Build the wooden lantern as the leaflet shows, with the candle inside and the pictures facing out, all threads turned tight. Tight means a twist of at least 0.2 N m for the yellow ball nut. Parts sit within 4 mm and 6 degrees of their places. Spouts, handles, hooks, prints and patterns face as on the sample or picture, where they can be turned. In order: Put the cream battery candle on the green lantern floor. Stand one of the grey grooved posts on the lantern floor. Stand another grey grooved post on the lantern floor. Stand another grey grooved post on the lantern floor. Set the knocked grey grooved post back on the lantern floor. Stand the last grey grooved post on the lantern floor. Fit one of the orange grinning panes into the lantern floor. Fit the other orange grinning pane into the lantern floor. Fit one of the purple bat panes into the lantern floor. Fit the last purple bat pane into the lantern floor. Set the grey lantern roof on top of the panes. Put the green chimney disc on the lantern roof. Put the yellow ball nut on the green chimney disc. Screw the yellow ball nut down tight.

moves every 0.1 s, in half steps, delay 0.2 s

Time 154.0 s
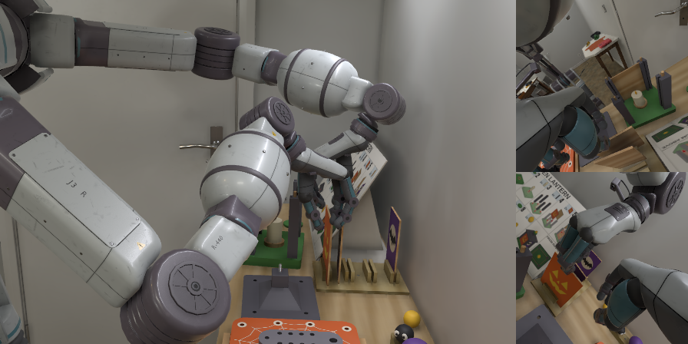C516 R540599512513599492595490529018t521539653i530577655m506577655e477588405 L545598542503600500600497497015t522460653i530424655m506424655e476517587

L497502500500500500500
hold
hold
hold
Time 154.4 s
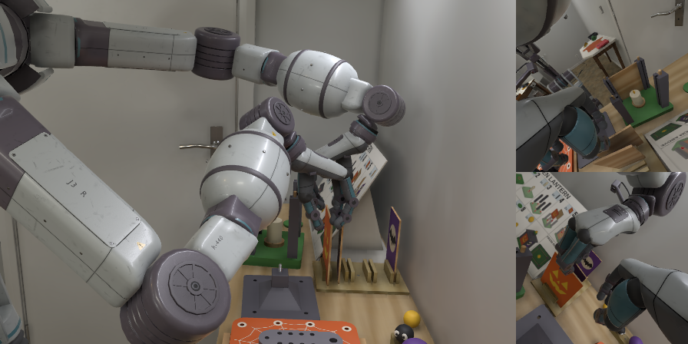C516 R540598512513599492595490529018t521539653i530577655m506577655e477588405 L545598542503600500600497496015t522460653i530424655m506424655e476517587

hold
L500508500
L499516502
L497522500
